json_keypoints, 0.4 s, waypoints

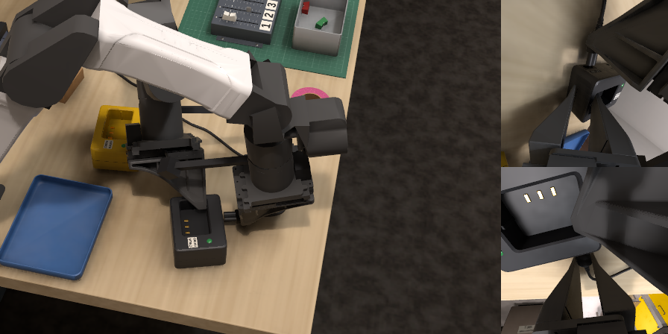R 436 -182 20, 12 13 -98, -33 94 9, 19. L 373 -183 34, 25 -63 -73, 28 -68 68, 25. Camera 516 -834 923, -8 63 -77, 98 19 6
{"right": {"points": [422.3, -197.7, 138.2, 442.5, -200.3, 18.3, 429.9, -163.7, 21.7]}, "left": {"points": [343.8, -107.0, 122.3, 379.5, -198.3, 49.6, 367.0, -167.9, 19.1]}}

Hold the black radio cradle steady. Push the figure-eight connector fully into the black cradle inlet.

{"right": {"points": [420.1, -198.1, 138.7, 436.8, -197.0, 18.9, 427.3, -168.8, 21.6]}, "left": {"points": [343.7, -106.9, 123.3, 379.0, -198.0, 50.2, 366.7, -168.0, 20.2]}}
